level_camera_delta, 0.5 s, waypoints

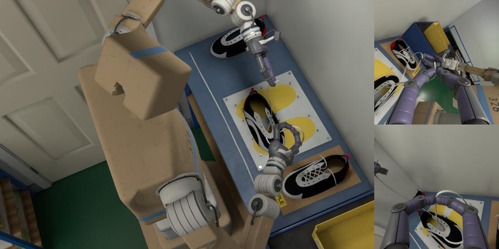R 174 1405 617, 40 18 90, 71 56 -43, 0, tips 0 -8 130, 0 5 131. L 110 1285 722, 33 36 -87, -35 -81 -47, 0, tips 0 5 147, 0 -7 148. Base. Camera 1660, -11 90 41, 99 12 0

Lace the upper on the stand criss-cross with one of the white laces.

R500500500t500506497i500491495 L500500500500500500500t500487494i500521489 B500500500
